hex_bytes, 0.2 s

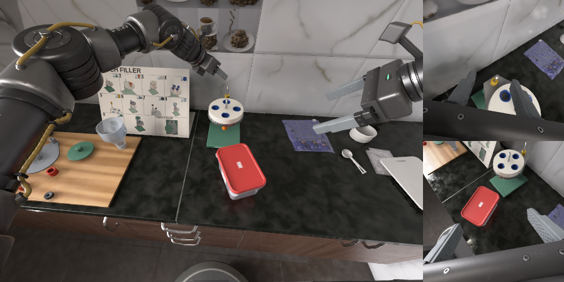R 255 242 303, -50 77 40, 54 -9 84, 110. L 27 330 641, 57 69 45, 62 0 -78, 58. Base. Camera 610, 0 75 66, 100 0 0

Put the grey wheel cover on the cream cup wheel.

8008008008008008000007BB7365B184780F7C624C800800800
